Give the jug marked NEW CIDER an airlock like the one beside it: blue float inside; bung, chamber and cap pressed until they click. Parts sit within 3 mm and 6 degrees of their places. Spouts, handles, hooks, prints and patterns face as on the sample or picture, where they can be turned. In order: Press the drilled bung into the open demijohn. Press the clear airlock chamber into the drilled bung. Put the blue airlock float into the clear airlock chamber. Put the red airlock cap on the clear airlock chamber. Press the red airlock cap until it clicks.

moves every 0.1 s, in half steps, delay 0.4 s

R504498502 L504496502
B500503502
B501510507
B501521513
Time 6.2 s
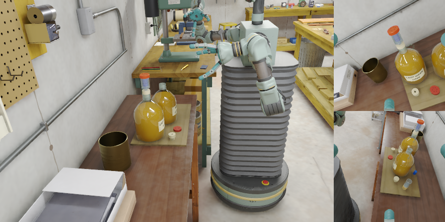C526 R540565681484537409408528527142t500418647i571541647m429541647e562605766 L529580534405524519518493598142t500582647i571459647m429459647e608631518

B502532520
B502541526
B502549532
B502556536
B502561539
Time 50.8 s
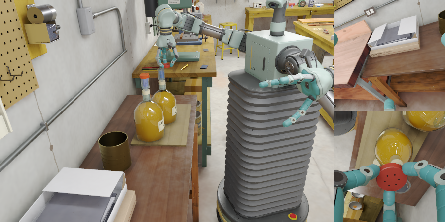C526 R492596583497600500404497529037t500477646i525514646m475514646e524556644 L574579426404525485482493598142t500582647i571459647m429459647e655630439

hold
hold
hold
hold
R501500502
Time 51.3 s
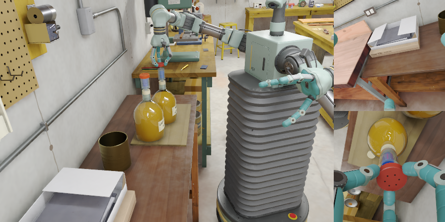C526 R486598590497600500404497527037t500477646i525514646m475514646e525557647 L574579426404525485482493598142t500582647i571459647m429459647e655630439

R504502502
R506506500500500503500
R506510500
R506510500501500504500
R504510502
R504510502
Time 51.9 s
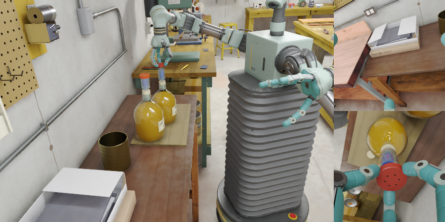C526 R486598590496600501404496527037t500477646i525514646m475514646e525557647 L574580426404525485482493598142t500582647i571459647m429459647e655630439

R503510503
R503510503m518491493
R503510503
R503510503
R503510503
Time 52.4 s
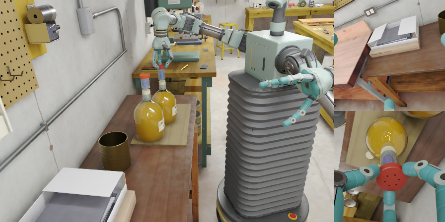C526 R487601589494600501404494527037t500477646i525514646m475514646e524558648 L574579426404525485482493598142t500582647i571459647m429459647e655630439

R503510503
R501510502
R501510502e495516497
hold
R500498503
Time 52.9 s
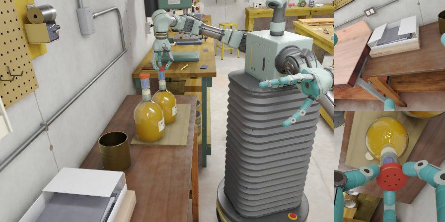C526 R487604589494600501404494527037t500477646i525514646m475515646e524560649 L574579426404525485482493598142t500582647i571459647m429459647e655630439

R500496503
hold
Ri482492493m519491492
hold
hold
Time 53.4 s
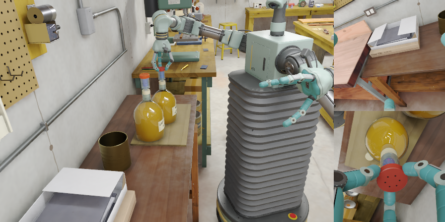C526 R487604589494600501404494527037t500478645i525514646m475515646e524562649 L574579426404525485482493598142t500582647i571459647m429459647e655630439

R503506503t500514494i479490491m522488490
R503512503t500520490i473486486m528484484
R503516503i472485485m529484484
R500518503t500520490
R500518503m529484484
Rt500519491i471485485
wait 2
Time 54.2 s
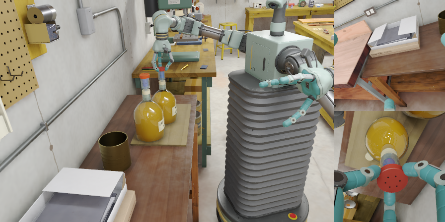C526 R487604589494600501404494527036t500479645i524515645m476515646e524562649 L574579426404524485482493598142t500582647i571459647m429459647e655630439

R500510503i472483485m528483485
R500502503t500515494i479487490m522487490
R500500503t500505498i492495497m508495497
R500498503t500499500i500501500m500501500
R501496504t500499499i502501500m499502500
R501498504t500498500i503502500m498502500
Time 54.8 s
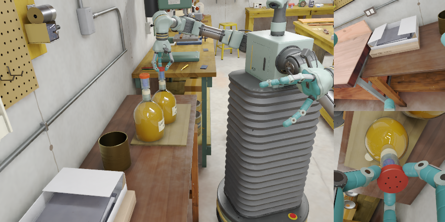C526 R487605589494600501404494527036t500479644i524515645m476515646e524562649 L574579426404524485482493598142t500582647i571459647m429459647e655630439

R501510504499496498500t500497500i503502500m497502500
R498526504500490497500t500488501i507504500m493504500
R495542504500476497500t500486501i505503500m495503500
R494550505500466494500t500490501i503501500m497501500
R495552504500458494500i501500501
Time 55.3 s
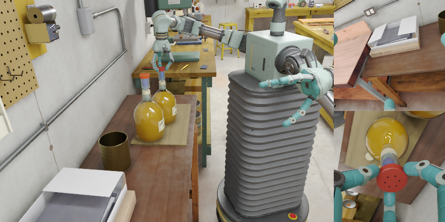C526 R487604589494600501404494527041t500476645i527516646m473516646e524561649 L574579426404525485482493598142t500582647i571459647m429459647e655630439

R498554504499456493500
R500558503499460496500
R503562503499470496500
R503554503500482497500
R503540503
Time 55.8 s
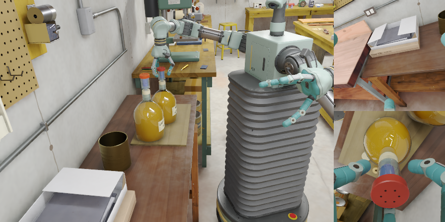C526 R486612590497600501401497511058t500463646i532519646m468519646e523566649 L574579426404525485482493598142t500582647i571459647m429459647e655630439

R501526502
R501518502
R503516503
R503518503
R503520503
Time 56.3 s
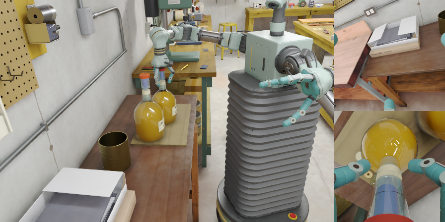C526 R486624590500600501400500491059t500463646i532519647m468519646e522572650 L574579426404525485482493598142t500582647i571459647m429459647e655630439

R501526504
R501534504
R501538504
R501540504
hold
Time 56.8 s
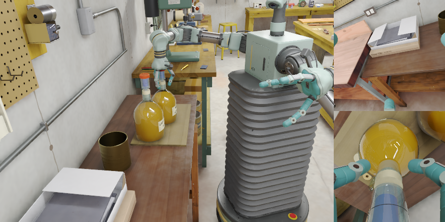C526 R486627590500600500400500491059t500463646i532519647m468519646e521574650 L574579426404524485482493598142t500582647i571459647m429459647e655630439

hold
R502528506i501500500m499500501
R502518506t500496501i503502500m497502501
R502504506m497502500
R501484504t500497500
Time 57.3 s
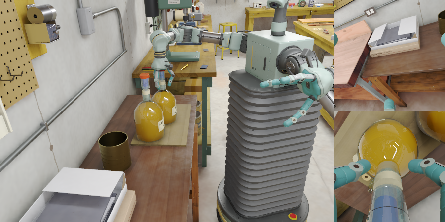C526 R486627589499600499400499491059t500463646i532519647m468519646e521574650 L575579426404524485482493598142t500582647i571459647m429459647e655630439

R501446504
R503404503i501500500
R504368502498500504500
R507358502497500508500
R511370504494500521500
